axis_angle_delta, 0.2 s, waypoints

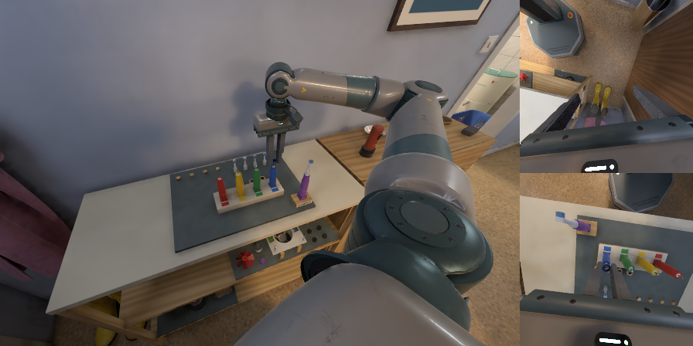R 446 -450 168, 0 0 -100, 41 91 0, 20. L 470 479 257, 0 0 -100, 0 100 0, 128. Base. Head -44 44. Camera 113 -57 603, 51 -50 -70, -70 -72 0

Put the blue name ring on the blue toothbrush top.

right position: 0.0 -0.1 -1.1; gripper: 0.0
left position: 0.0 0.0 0.0
base: 0.0 0.0 0.0
